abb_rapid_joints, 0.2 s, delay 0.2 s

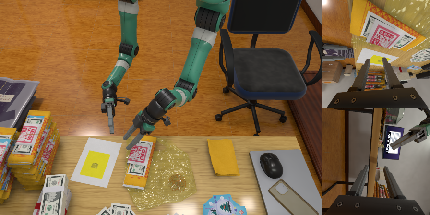R joints -8 -2 81 -72 33 158, 432 -13 -1, 78 63 0, 0 1 100, 44. L joints 3 30 102 -155 102 149, 493 125 76, 46 -38 -80, 63 77 0, 38. Torso joints 137. Base. Camera 959 524 998, -57 -31 -76, -51 86 2
T_ROB_R: MoveAbsJ [-8.2,-2.5,80.9,-71.6,32.7,158.1], vmax, fine, tool0;
T_ROB_R: g_MoveTo 44.5;
T_ROB_L: MoveAbsJ [2.9,30.3,101.5,-155.4,101.6,149.3], vmax, fine, tool0;
T_ROB_L: g_MoveTo 37.5;
Set_torso [137.4];
Set_base [0.0,0.0,0.0];

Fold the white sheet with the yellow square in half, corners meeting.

T_ROB_R: MoveAbsJ [-8.7,-2.6,80.8,-70.8,32.3,157.5], vmax, fine, tool0;
T_ROB_L: MoveAbsJ [3.2,30.1,101.8,-155.3,101.9,149.1], vmax, fine, tool0;
Set_base [33.4,-51.6,0.6];
